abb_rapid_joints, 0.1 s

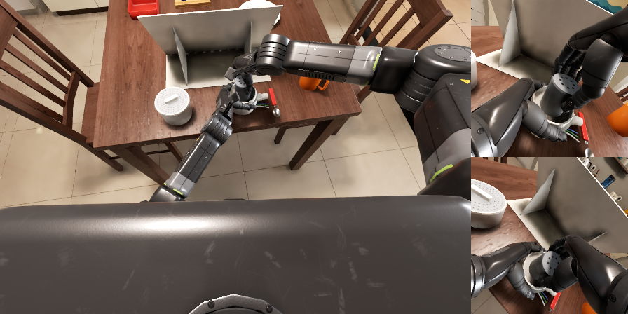R joints 72 28 -94 91 44 -52 53, 521 -39 112, 0 0 -100, 90 44 0, 47, tips 15 16 124, 22 79 125, 3 78 126, -12 70 122, -27 73 109. L joints 9 -2 -32 84 -28 -31 104, 521 -41 51, 48 -71 -52, -83 -56 0, 96, tips 17 9 123, 23 -107 123, 5 -107 125, -12 -104 122, -28 -101 104. Torso joints 349. Base. Camera 50 -2 655, 37 -1 -93, -3 -100 0
T_ROB_R: MoveAbsJ [72.0,28.1,-93.8,91.4,43.8,-51.7,52.7], vmax, fine, tool0;
T_ROB_R: g_MoveTo 47.4;
T_ROB_R: Set_thumb [15.3,16.3,124.5];
T_ROB_R: Set_index [21.5,78.9,125.5];
T_ROB_R: Set_middle [3.5,78.4,126.0];
T_ROB_R: Set_ring [-12.5,70.5,122.0];
T_ROB_R: Set_little [-27.5,72.7,109.3];
T_ROB_L: MoveAbsJ [9.3,-1.6,-31.8,83.7,-28.0,-31.5,104.3], vmax, fine, tool0;
T_ROB_L: g_MoveTo 96.0;
T_ROB_L: Set_thumb [17.4,8.9,123.2];
T_ROB_L: Set_index [22.8,-107.2,123.2];
T_ROB_L: Set_middle [4.9,-106.7,124.9];
T_ROB_L: Set_ring [-11.6,-103.8,121.7];
T_ROB_L: Set_little [-28.3,-100.9,103.8];
Set_torso [349.1];
Set_base [0.0,0.0,0.0];

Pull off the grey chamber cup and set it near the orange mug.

T_ROB_R: MoveAbsJ [72.6,28.2,-93.4,91.8,44.7,-52.3,52.3], vmax, fine, tool0;
T_ROB_R: g_MoveTo 32.4;
T_ROB_R: Set_thumb [16.2,35.1,120.9];
T_ROB_R: Set_index [20.6,66.0,123.4];
T_ROB_R: Set_middle [4.3,67.1,123.8];
T_ROB_R: Set_ring [-12.5,70.4,122.1];
T_ROB_R: Set_little [-27.4,72.7,109.3];
T_ROB_L: MoveAbsJ [9.1,-2.0,-31.5,82.3,-28.8,-30.5,104.8], vmax, fine, tool0;
T_ROB_L: g_MoveTo 85.2;
T_ROB_L: Set_thumb [9.9,-35.3,122.2];
T_ROB_L: Set_index [19.0,-78.3,128.2];
T_ROB_L: Set_middle [5.8,-86.6,125.9];
T_ROB_L: Set_ring [-11.3,-93.4,123.5];
T_ROB_L: Set_little [-28.3,-100.9,103.7];
Set_base [-0.1,0.0,0.0];
